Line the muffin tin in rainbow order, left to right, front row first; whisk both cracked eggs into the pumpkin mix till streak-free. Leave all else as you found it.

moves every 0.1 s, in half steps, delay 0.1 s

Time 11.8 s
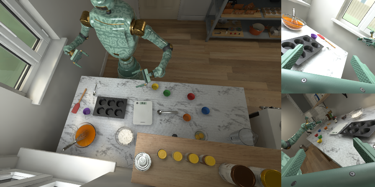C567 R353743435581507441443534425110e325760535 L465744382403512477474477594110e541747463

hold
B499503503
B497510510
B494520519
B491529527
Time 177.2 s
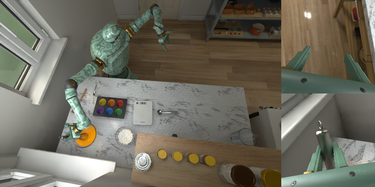C567 R339756273421540453454513588022e355706359 L543756473543587478454500411078e514719558

R489500540
R450500501
R436500456
R444500427
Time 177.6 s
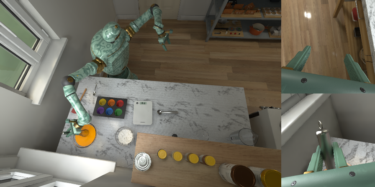C567 R332756274421541454455513588022e351706361 L543756473543587478454500411078e514719558

R477500430
R510498456
R539496505
R551496550e497466521
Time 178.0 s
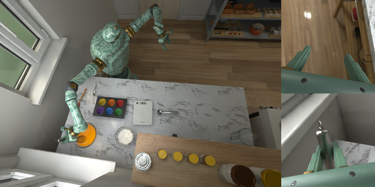C567 R333757265421540454455513588022e354712356 L543756473543587478454500411078e514719558

R537496580
R511498583
R481500551
R462500503
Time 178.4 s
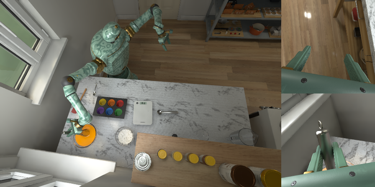C567 R336756279422540453454513588022e349703364 L543756473543587478454500411078e514719558

R463500446
R479500414
R505500419
R527498446
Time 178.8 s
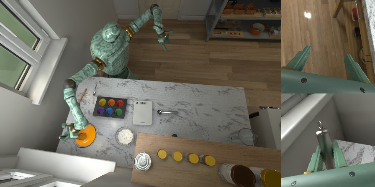C567 R332757265421541454455512589022e353712356 L543756473543587478454500411078e514719558

R534496501
R529496551
R501496583
R475498588
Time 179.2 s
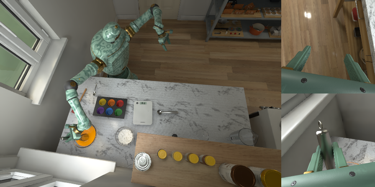C567 R337756272421540453454513588022e352707360 L543756473543587478454500411078e514719558

R459500556
R459500507
R484500454
R514500422
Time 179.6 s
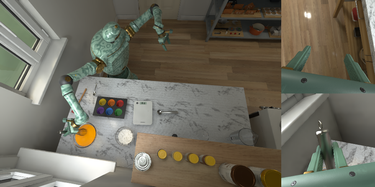C567 R330756275421541454455513588022e348706362 L543756473543587478454500411078e514719558

R542500424
R550500449
R523496503
R484494547e474460532
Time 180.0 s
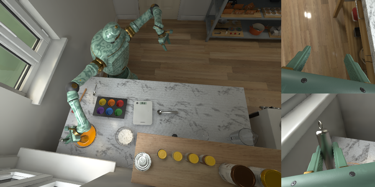C567 R337757265421540454455513588022e356712355 L543756473543587478454500411078e514719558

R474496548
R485498524
hold
hold
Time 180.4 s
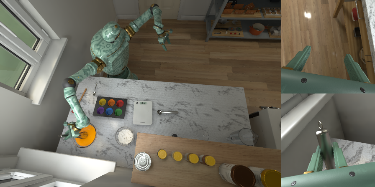C567 R334756271421540453454513588022e352707360 L543756473543587478454500411078e514719558

hold
R498498502
hold
R500500500
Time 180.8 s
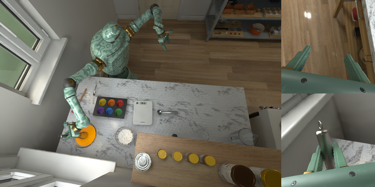C567 R334756271421540453455513588022e352707360 L543756473543587478454500411078e514719558

R500502502500498498500
R503508510499492490500
R502514512498486482500
R495520509499482476500
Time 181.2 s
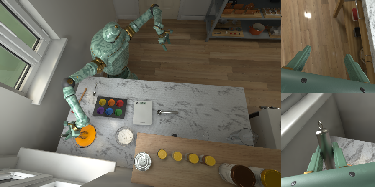C567 R334758273426545449451517586022e347707362 L543756473543587478454500411078e514719558

R490526499500478472500
R488530487502476469500
R487528480504474471500
R490528473505472473500
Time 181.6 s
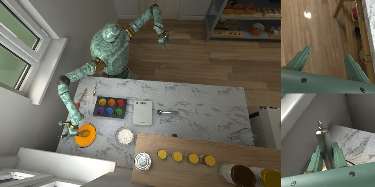C567 R332764271447559440442526577022e335711368 L543756473543587478454500411078e514719558

R494528469505472475500
R498528466505472477500
R501528464505470477500
R507526463507468479500
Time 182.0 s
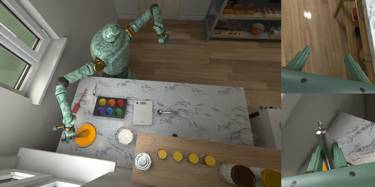C567 R332771263471569434432534565022e329719369 L543756473543587478454500411078e514719558

R511524464508468481500
R516524466508468483500
R518522467506470485500
R515518474507476489500
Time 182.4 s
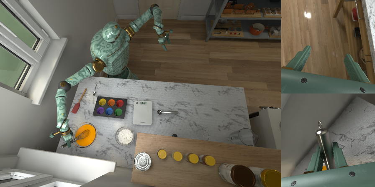C567 R335776256495575434424540551022e330729364 L543756473543587478454500411078e514719558

R510512483505484491538
R505506491501492496500
hold
hold
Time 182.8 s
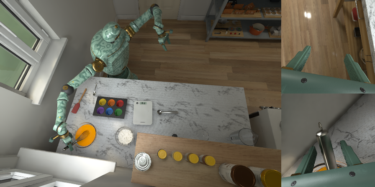C567 R337778253503576435422542546060e332734361 L543756473543587478454500411078e514719558

hold
hold
hold
hold
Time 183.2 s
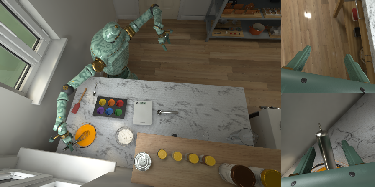C567 R337778253503576435422542546060e332734361 L543756473543587478454500411078e514719558

hold
R499496504
R498476518
R499450534500500500503
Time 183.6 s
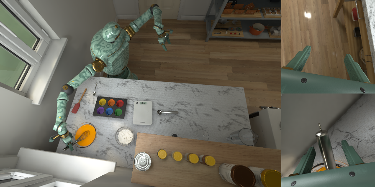C567 R337777254503576435422542546060e331732363 L543756473543587478454500411078e514719558

R499426555500498502500
R503418570503496504509
R509424582503494510500
R516430587506490515512
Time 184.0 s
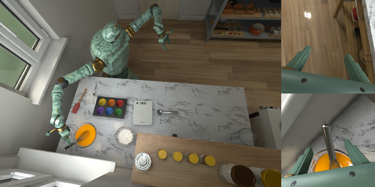C567 R337761268501577436419539545072e324718374 L543756473543587478454500411078e514719558

R522438590509488519500
R524442590509488521506e492440564
R520454576506490517500
R515466554506492513500
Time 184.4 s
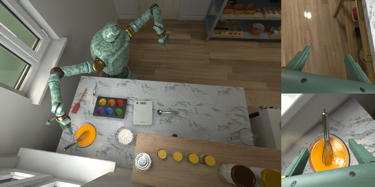C567 R341750285495579439412525540090e322706388 L543756473543587478454500411078e514719558

R508484529
R503494510
hold
hold
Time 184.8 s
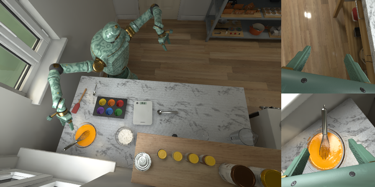C567 R342747289494580441410522539090e322703390 L543756473543587478454500411078e514719558

hold
hold
hold
hold
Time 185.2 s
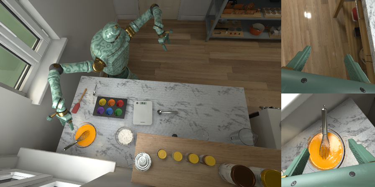C567 R343748289494580441410522539090e322703390 L543756473543587478454500411078e514719558

hold
hold
hold
hold
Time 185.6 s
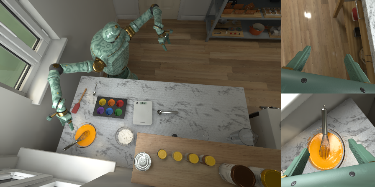C567 R342748289494580441410522539090e322703390 L543756473543587478454500411078e514719558

hold
hold
hold
hold
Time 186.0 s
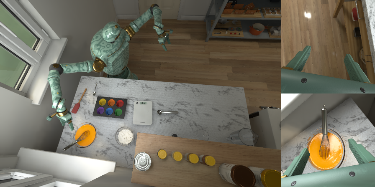C567 R343748289494580441410522539090e322703390 L543756473543587478454500411078e514719558

done
